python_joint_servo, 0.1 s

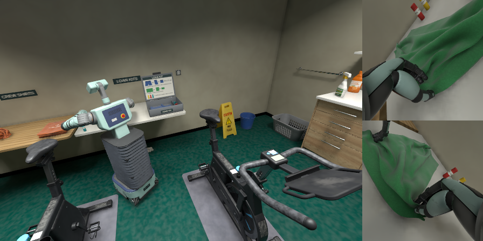R joints 62 50 -50 132 93 -148 154, 468 -154 47, 3 -1 -100, 93 -36 3, 1, tips 10 31 105, 18 44 105, 2 44 107. L joints 76 37 -57 85 79 -67 34, 608 14 15, 1 -2 -100, -70 71 -2, 25, tips 12 -19 105, 18 -57 105, 3 -57 105. Torso joints 161. Base. Camera -1369 655 822, 56 -69 -46, -80 -60 -8
right.servo_j([1.085, 0.867, -0.881, 2.306, 1.618, -2.585, 2.693])
right.gripper.move(0.001)
right.move_thumb(0.010, 0.031, 0.105)
right.move_index(0.018, 0.044, 0.105)
right.move_middle(0.002, 0.044, 0.107)
left.servo_j([1.327, 0.639, -0.998, 1.478, 1.379, -1.167, 0.595])
left.gripper.move(0.025)
left.move_thumb(0.012, -0.019, 0.105)
left.move_index(0.018, -0.057, 0.105)
left.move_middle(0.003, -0.057, 0.105)
torso.move(0.161)
base.move(0.000, 0.000, 0.000)

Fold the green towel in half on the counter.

right.servo_j([1.086, 0.867, -0.880, 2.306, 1.619, -2.584, 2.693])
right.gripper.move(0.000)
right.move_thumb(0.018, 0.066, 0.085)
right.move_index(0.016, 0.024, 0.094)
right.move_middle(0.005, 0.029, 0.098)
left.servo_j([1.323, 0.637, -0.999, 1.476, 1.376, -1.163, 0.593])
left.gripper.move(0.016)
left.move_thumb(0.012, -0.024, 0.105)
left.move_index(0.018, -0.052, 0.105)
left.move_middle(0.003, -0.053, 0.105)
